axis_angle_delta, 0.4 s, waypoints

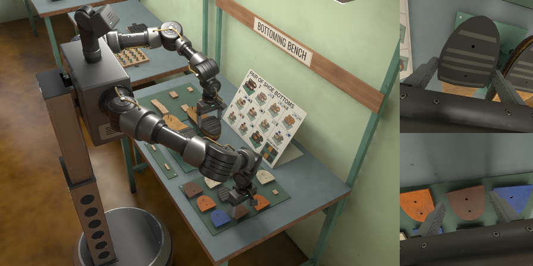R 428 -505 41, 0 0 -100, -99 -15 0, 79. L 503 -85 170, 0 0 -100, -100 -5 0, 97. Base. Camera -173 -1308 1315, 34 67 -66, 89 -46 0

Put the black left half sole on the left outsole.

right position: 0.0 0.0 0.0
left position: -0.1 0.0 -0.1; rotation: -0.70 0.25 -0.67 0.1; gripper: 9.7
base: 0.0 0.0 0.0
